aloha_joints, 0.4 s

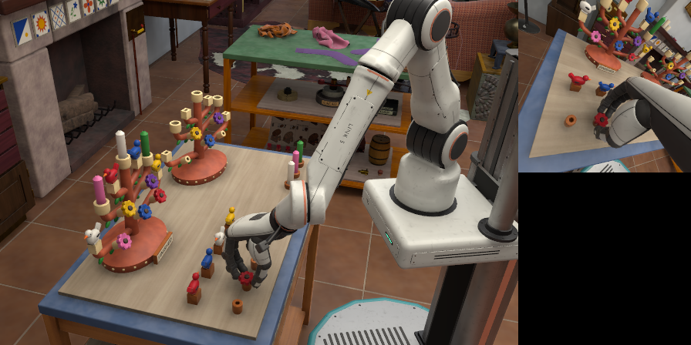R joints -32 23 122 137 -52 -39, 540 146 56, 0 1 -100, 63 -77 -1, 30, tips 21 40 176, 34 91 178, 9 91 178, -14 59 81, -31 59 74. Torso joints 531. Base. Camera 668 1028 879, -14 -84 -52, -99 15 3
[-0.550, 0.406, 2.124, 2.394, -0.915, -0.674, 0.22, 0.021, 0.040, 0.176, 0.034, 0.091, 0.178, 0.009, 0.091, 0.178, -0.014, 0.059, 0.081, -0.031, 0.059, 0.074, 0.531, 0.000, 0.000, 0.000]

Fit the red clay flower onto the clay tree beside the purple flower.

[-0.542, 0.303, 2.143, 2.451, -0.969, -0.714, 0.11, 0.023, 0.064, 0.169, 0.032, 0.078, 0.174, 0.008, 0.080, 0.174, -0.015, 0.061, 0.080, -0.031, 0.060, 0.072, 0.531, 0.000, 0.000, 0.000]
